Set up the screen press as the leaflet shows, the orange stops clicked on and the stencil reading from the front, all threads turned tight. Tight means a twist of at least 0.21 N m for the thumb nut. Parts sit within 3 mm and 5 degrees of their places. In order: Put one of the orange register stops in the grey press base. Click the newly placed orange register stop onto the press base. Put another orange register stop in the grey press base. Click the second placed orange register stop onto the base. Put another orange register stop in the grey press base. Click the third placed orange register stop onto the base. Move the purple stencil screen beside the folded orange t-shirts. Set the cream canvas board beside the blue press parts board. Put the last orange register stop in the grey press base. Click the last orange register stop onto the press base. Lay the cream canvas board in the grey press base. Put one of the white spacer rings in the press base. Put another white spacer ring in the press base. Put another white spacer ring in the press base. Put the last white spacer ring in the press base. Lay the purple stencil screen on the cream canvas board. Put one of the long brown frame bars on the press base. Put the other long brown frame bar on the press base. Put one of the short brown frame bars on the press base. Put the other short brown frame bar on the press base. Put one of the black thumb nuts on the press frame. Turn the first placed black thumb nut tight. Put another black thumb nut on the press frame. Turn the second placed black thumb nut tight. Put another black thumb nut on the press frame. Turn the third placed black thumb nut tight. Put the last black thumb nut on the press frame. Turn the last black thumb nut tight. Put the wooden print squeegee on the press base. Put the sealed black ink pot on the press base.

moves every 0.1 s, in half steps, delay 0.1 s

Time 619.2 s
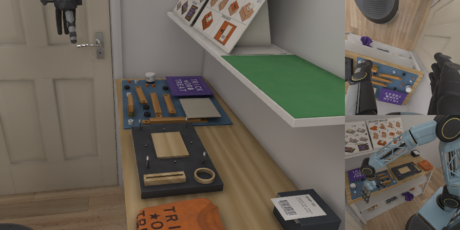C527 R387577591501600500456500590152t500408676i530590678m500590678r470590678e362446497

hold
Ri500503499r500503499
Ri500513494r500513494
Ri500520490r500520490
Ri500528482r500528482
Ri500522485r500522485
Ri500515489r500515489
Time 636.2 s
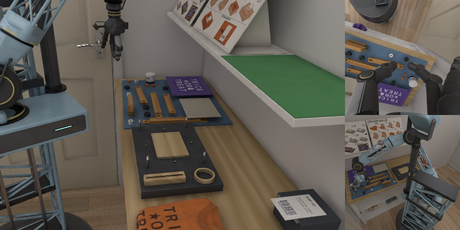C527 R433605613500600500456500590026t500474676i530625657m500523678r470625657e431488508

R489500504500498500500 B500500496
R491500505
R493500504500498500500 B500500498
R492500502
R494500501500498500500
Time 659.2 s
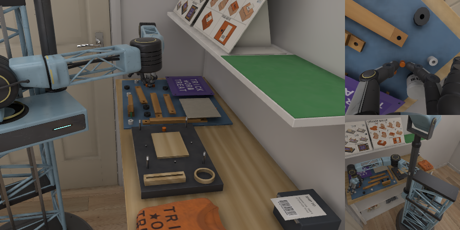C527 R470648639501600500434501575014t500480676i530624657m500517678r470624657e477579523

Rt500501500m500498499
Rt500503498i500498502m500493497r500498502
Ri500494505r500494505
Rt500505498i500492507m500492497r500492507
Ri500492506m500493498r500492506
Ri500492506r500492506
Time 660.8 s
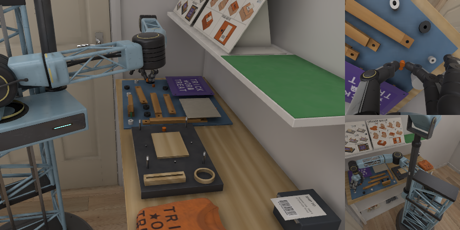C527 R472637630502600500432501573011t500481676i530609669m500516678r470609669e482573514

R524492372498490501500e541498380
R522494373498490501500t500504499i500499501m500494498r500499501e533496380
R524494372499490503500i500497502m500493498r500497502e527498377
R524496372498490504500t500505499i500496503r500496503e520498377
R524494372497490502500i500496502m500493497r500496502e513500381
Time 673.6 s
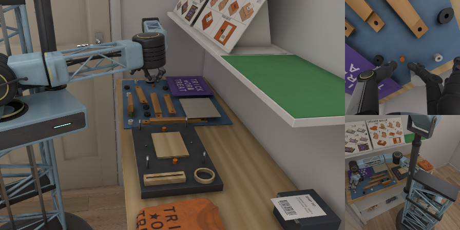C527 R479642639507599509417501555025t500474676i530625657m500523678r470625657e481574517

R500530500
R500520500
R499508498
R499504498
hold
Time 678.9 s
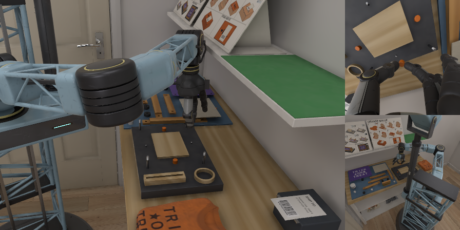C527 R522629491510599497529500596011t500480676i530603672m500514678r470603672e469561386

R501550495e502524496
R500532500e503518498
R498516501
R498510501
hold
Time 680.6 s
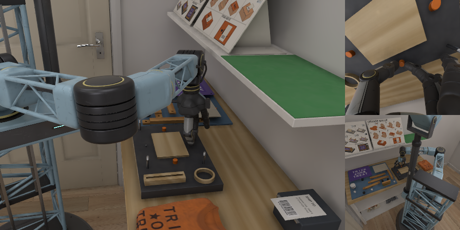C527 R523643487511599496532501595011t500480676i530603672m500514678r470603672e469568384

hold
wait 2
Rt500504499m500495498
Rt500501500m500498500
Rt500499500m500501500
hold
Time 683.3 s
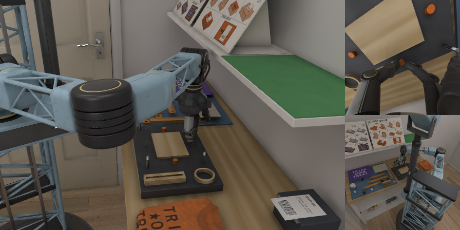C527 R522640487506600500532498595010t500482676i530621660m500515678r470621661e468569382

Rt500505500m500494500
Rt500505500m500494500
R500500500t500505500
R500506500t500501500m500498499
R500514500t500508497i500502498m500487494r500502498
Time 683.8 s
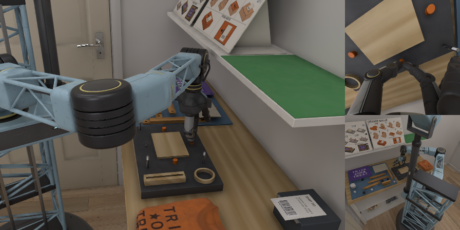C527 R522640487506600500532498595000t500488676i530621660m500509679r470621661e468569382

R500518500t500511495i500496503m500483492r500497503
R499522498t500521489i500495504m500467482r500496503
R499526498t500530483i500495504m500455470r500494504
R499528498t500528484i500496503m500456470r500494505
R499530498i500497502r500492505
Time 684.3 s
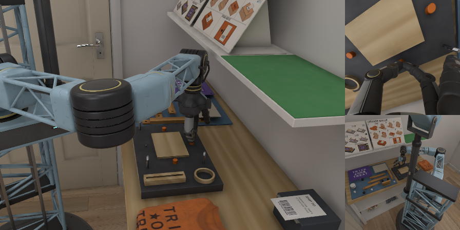C527 R522641487507600500532498595000t500490674i530613667m500508677r470615665e468569382

Ri500497502r500492505
Ri500498501r500492505
Rr500492505
R499528498r500492505
R501520497e501518497
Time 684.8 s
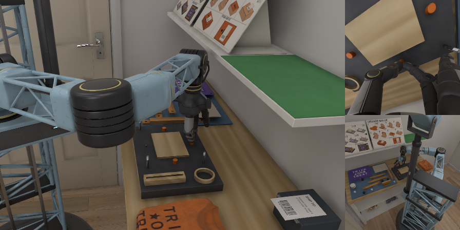C527 R522641487507600500532498595000t500490674i530604673m500508677r470603673e468569382

R501508497
R501492497500500500500
R499476498501500497500
R499470498r500500499e495488496
R499474498i500505497
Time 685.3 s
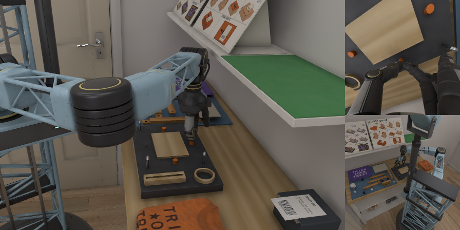C527 R522638487508600500532497595000t500490675i530603673m500506677r470599675e468568382

Rr500499500
Rr500496501
hold
hold
Rt500522488m500464478
Rt500511496i500498502m500479489r500500501
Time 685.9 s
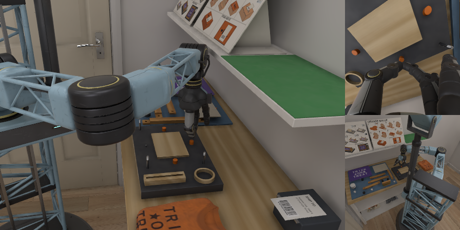C527 R522637487508600500532497595000t500490675i530608670m500507678r470594676e467567382

Rt500480508i500497502m500511505r500499501
Rt500442509i500492504m500554508r500497502
Rt500427504i500487506m500584501r500496502
Rt500432495i500490504m500572496
Rt500462492i500493502m500539492
Rt500477491i500496501m500514494
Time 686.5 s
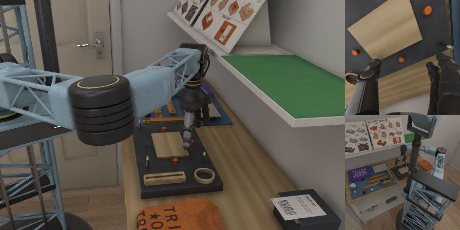C527 R522637487508600500532497595139t500421682i530594677m500583682r470591678e467567382

Rt500489495i500497501
R500496500t500496497i500497501m500501499r500498500
R500486500t500503499i500494501m500496500r500495500
R499474505500502500500t500509500i500491501m500491500r500492500
R495468531501508495500t500510500i500489500m500489500r500490500e509484515
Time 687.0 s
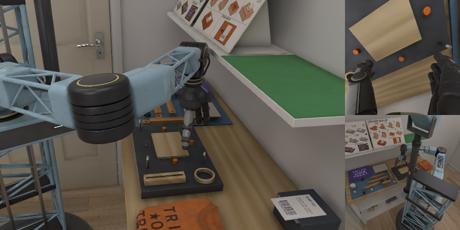C527 R522635487508600500532497595152t500410676i530587679m500587679r470587679e467566382

R490470562504514491500t500510499i500490499m500490499r500490499e520484530
R482480592503520486500t500509499i500490499m500491499r500490499e534478554
R480490612504524484500t500507499i500490499m500490499r500490499e544478569
R477498621508526482500t500506500i500490500m500490500r500490500e548486581
R478502620510528482500t500506500i500490500m500489500r500489500e546490582
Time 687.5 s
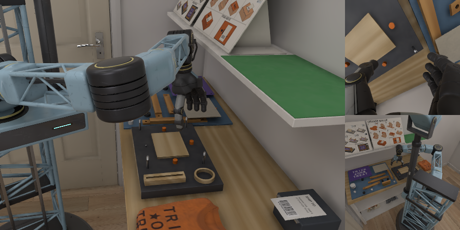C527 R519629509519598502547489588123t500424676i530571678m500571678r470571678e474561393

R478502620510528482500t500507500i500489500m500489500r500489500e546488593
R478502623510526482500t500508500i500488500m500488500r500488500e545492599
R478502623513524483500t500509500i500488500m500488500r500488500e541496604
R477502618515526482500t500509500i500488500m500488500r500488500e536500604
R478502620515526482500t500510500i500488500m500488500r500488500e532500613
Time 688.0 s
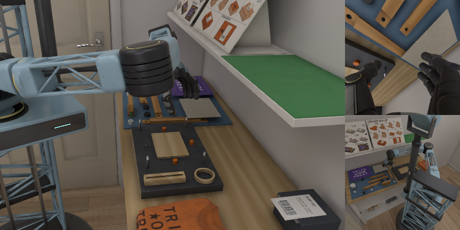C527 R513630541536593505564472571097t500434676i530554678m500554678r470554678e486558419

R478502620515524482500t500510500i500488500m500488500r500488500e527502616
R478502620516524484500t500511499i500488500m500488500r500488500e522506619
R478502620518524483500t500510500i500488500m500488500r500488500e516506621
R478502620518524483500t500510500i500488500m500488500r500488500e511512624
R478502620518522483500t500510500i500488500m500488500r500488500e505516625
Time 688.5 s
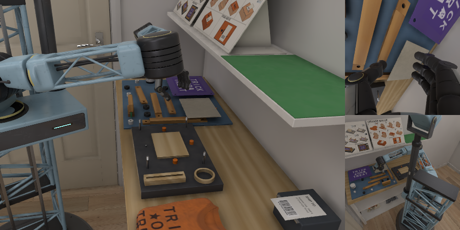C527 R507630574551586508573452549066t500447676i530537678m500536678r470536678e492559452

R478502620519522482500t500512500i500489500m500489500r500490500e497518625
R478502620520522483500t500512500i500495500m500495500r500495500e490518624
R480502614520520483500t500512500i500496500m500496500r500496500e484520619
R483502608519518484500t500512500e481522609
R485504588515516486500t500512500e480520591
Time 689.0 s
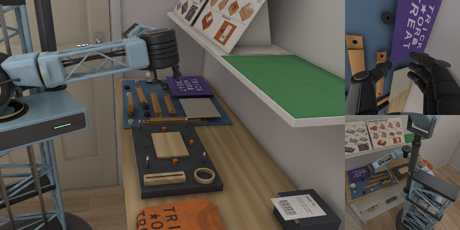C527 R502630606565576510572435524039t500463676i530525678m500525678r470525678e491563486

R488506570514512489500t500504499i500497500m500497500r500497500e480514572
R493508546509506492500t500511496i500493498m500493498r500494498e487514545
R496510525507504496500t500502500i500501500m500501500r500501500
R499510510t500503500i500500499m500500499r500500499
R499508503t500507499i500498500m500498500r500498500
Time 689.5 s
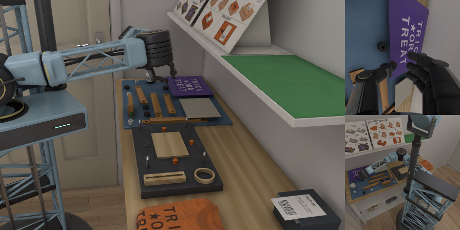C527 R499632620570570511569429511024t500474675i530521677m500521677r470522677e486568503

Rt500500501i500502501m500502501r500502501
Rt500502499i500500501m500500501r500500501
Rt500497502i500503501m500503501r500503501
Rt500498501
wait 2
R501498497
hold
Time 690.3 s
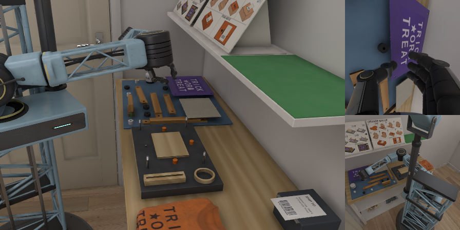C527 R499633621570570512569429511026t500474676i530523678m500523678r470524678e486568504

hold
hold
R500512500
R503524501
R505536501
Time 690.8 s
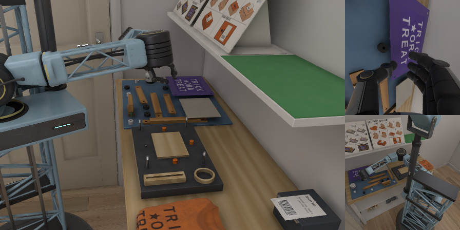C527 R499633620570570512569429511026t500474676i530524678m500523678r470524678e486568503

R508542502e502528503
R513542502499500498500e502530503
R520534502
R531518505
R540506504
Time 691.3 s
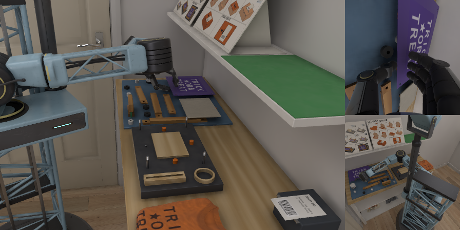C527 R503644621571570511569428511026t500474676i530524678m500523678r470524678e486574504

R535500505
R527498503
R525498504
R528498504e502510496
R528498504e501506495
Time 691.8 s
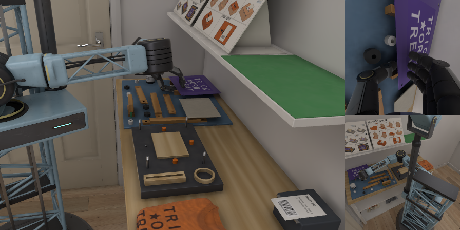C527 R511644623571570511569428511026t500474676i530524678m500523678r470524678e487574504

R527500503501500497500e501502497
R527496503501500495500
R528494504502500492500
R523488503503500486500
R517480501503500482500
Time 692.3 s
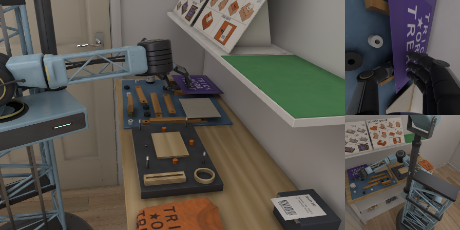C527 R519644624573567511566426511026t500474676i530524678m500523678r470524678e487575504

R510474501502500485500
R505474501501500490500
R503476501500500493500e499492498
R503480501500500493500
hold
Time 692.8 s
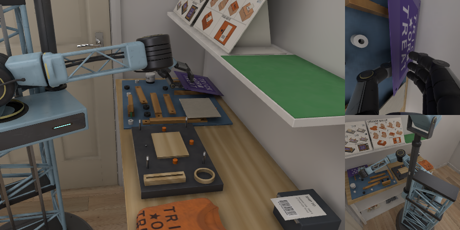C527 R522638624580558513558419509026t500474676i530524678m500523678r470524678e486572504

R498494501501500497500
Rt500502500i500498500m500498500r500498500
Rt500505500i500495500m500495500r500495500
hold
Rt500505500i500495500m500495500r500495500
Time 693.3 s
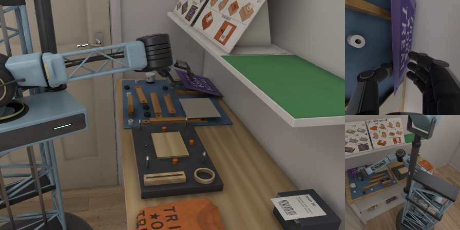C527 R522636624582556513556417509024t500475676i530522678m500522678r470522678e486571505

Rt500505500i500495500m500495500r500495500
Rt500505500i500495500m500495500r500495500
Rt500505500i500495500m500494500r500495500
Rt500505500i500495500m500494500r500495500
Rt500505500i500495500m500494500r500495500
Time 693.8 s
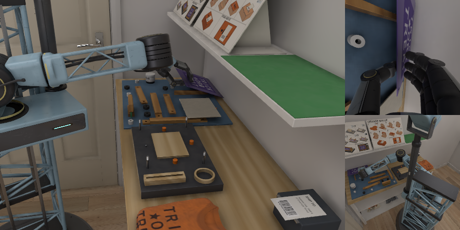C527 R522636624582556513556417509009t500481676i530515678m500514678r470515678e486571505

Rt500506500i500494500m500494500r500495500
Rt500506500i500495500r500494500
Rt500505498i500497499m500497499r500497499
Rt500516492i500492496m500491495r500493496
Rt500526485i500487493m500485492r500487493
Rt500529483i500485493m500484492r500485493
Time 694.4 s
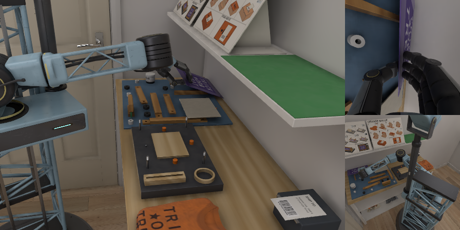C527 R523636624582556513555417509000t500487676i530509678m500509678r470509678e486571505

Rt500529483i500484492m500483492r500485493
Rt500528484i500484493
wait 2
R489492497
R476482495
R458460492
R446442491e499470494
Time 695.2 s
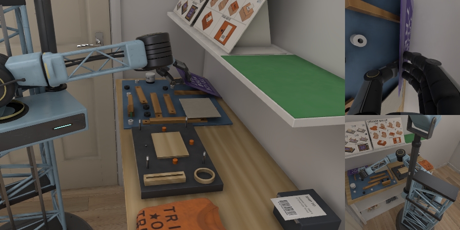C527 R520634624582556513555417509000t500488675i530508678m500508678r470508677e486570504

R446422491e496458493
R450414490e492450495
R448410491e491448496
R447410489e489448497
R446416488e488454500
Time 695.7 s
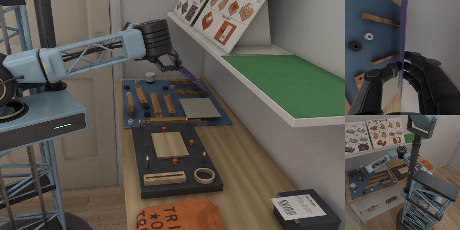C527 R506615621582556513555417509000t500489675i530508678m500508678r470508677e484558503

R444426489e487454501
R454442493e480440502
R465458493e477436504
R478472494e483456503
R487484498
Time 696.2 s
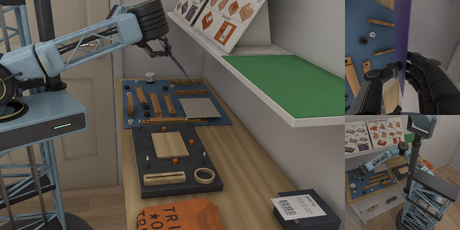C527 R493598619582556513555417509000t500489674i530508678m500508678r470508677e480544503

hold
R497498499
hold
hold
R501492490e498484489
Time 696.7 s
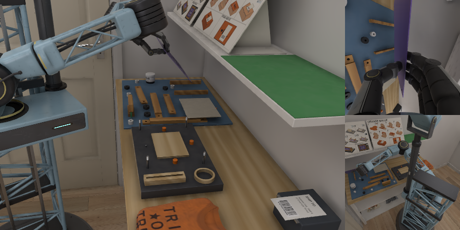C527 R491596618582556513556417509000t500489674i530508678m500508678r470508677e479541503

R500486477e493462476
R500486449t500526486i500484492m500482492e494450455
R499492424
R501496400
R501498388e516478398
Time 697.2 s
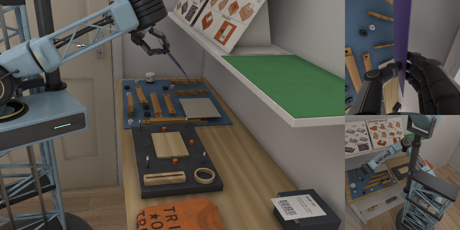C527 R492594608582556513555417509000t500489674i530508678m500508678r470508678e479533494

R501500381500500500500e514484390
R503502380e509484385
R507500379e503484384
R510496380e497486381
R516498381e492490377
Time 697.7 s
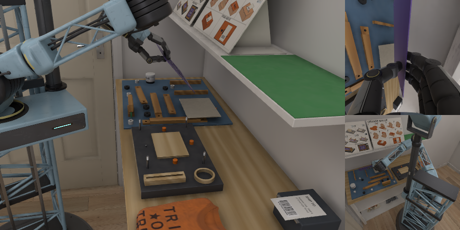C527 R493594577582556514555417509000t500489674i530508678m500508678r470508678e481527465

R520498386e485494376
R528498390e480498377
R533500392e474502371
R539500393e467506371
R542500394e460508370
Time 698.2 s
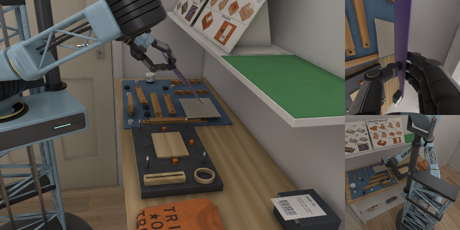C527 R500594547582556513555417510000t500489674i530508678m500508678r470508678e477526431

R544498395e452512373
R544498395e445516377
R542498394e439520378
R540498395e432522382
R536500392e425524386
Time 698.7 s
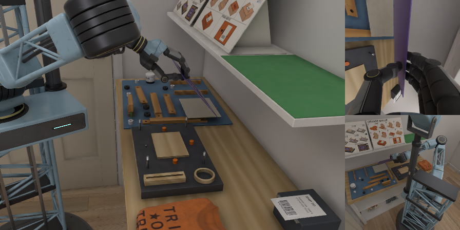C527 R512594518581557513556417510000t500489674i530508678m500508678r470508678e464530397

R533500392t500525487m500482491r500484493e420526392
R528498390e412524399
R522498389e405526403
R517500388
R511500386
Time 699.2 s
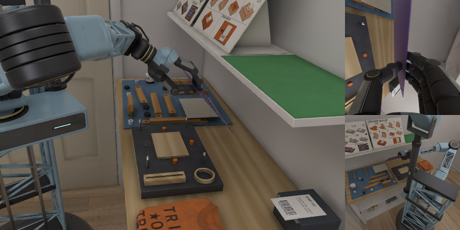C527 R520595489581557513556418510000t500489674i530508678m500508678r470508678e442537368

R505498388
R498498387
R494500387e379528437
R488500386e373530443
R484498391e377522457
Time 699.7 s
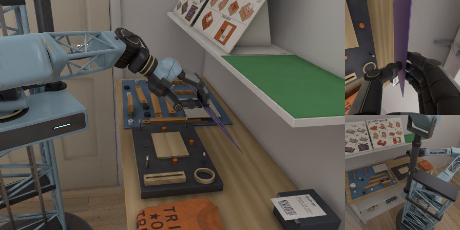C527 R522595459581557513556418510000t500489674i530508678m500508678r470508678e411543348

R487498431e421512477
R496500477
hold
hold
hold
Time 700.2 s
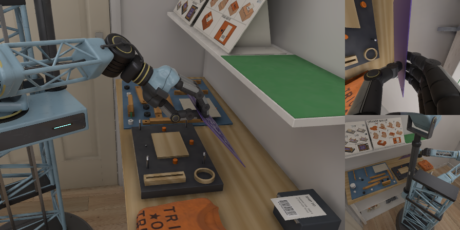C527 R520595444581557512556418510000t500489674i530508678m500508678r470508678e394546342

hold
hold
R498500501
hold
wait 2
R486500453
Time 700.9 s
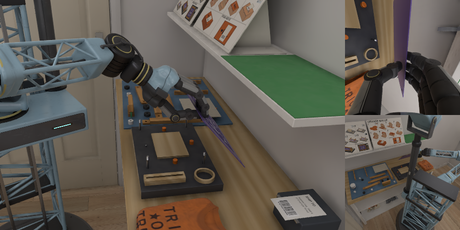C527 R520595444581557512556418510000t500489674i530508678m500508678r470508678e395546342

R472500405t500524487m500481490r500484492
R460498382502498499500
R460498386
R458500390e366502505
R452498389e374500515
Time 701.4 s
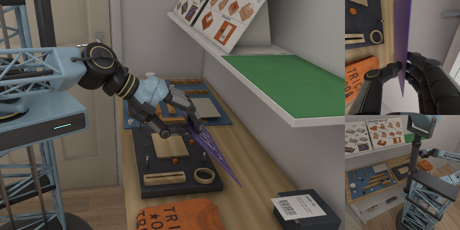C527 R512595419581557513556418511000t500489674i530508678m500508678r470508678e367547339

R452500389e380500520
R453500390e389502524
R455498389e402510523
R457500388e413528519
R462506390e428546512
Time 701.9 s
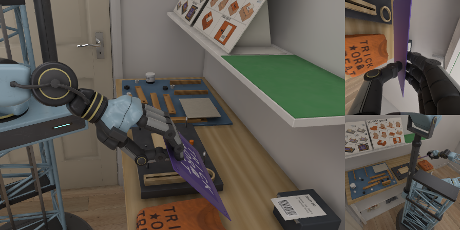C527 R500595389581557513556418511000t500489674i530508678m500508678r470508678e336548344

R466518397e446560507
R472542426e462560502
R478562462e475552501
R486558488e488536500
R495544499e495520499
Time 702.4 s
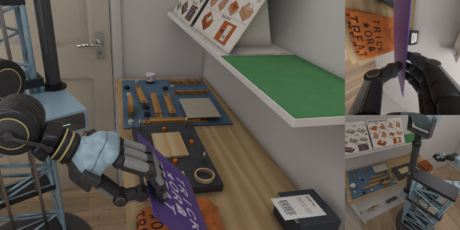C527 R492605369581557514557418510000t500489674i530508678m500508678r470508678e322563346

R497528499e500506500
R497518499e500506500
R488514500e490510503
R480520498501500502500e478516506
R466536494t500524488i500483491e468526512
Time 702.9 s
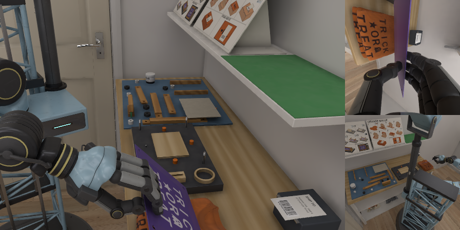C527 R490612369581558513557418511000t500489674i530508678m500508678r470508678e320567346

R455552492e455538518
R455562492e457544518
R461564493e464542517
R469564495e469540514
R476560498i500485493e478538511
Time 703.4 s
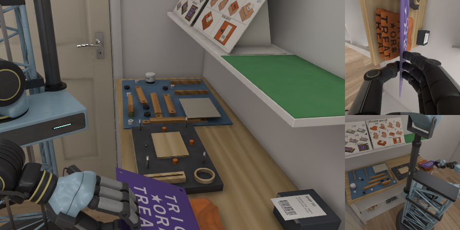C527 R479627367581557513557418510000t500488675i530507677m500507678r470508677e309577350

R485544498e490524506
R493526500499500503500
R497510499t500527486
hold
hold
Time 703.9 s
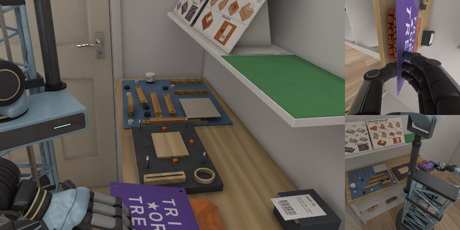C527 R477635366581557513556418510000t500487676i530507677m500507677r470508677e306583352

hold
Rt500515494i500492497m500491496r500492497
Rt500499500i500499500m500499500r500499500
Ri500501500m500501500r500501500
hold
Rt500501499i500501500m500501500r500501500
Rt500500499i500502500m500501500r500502500
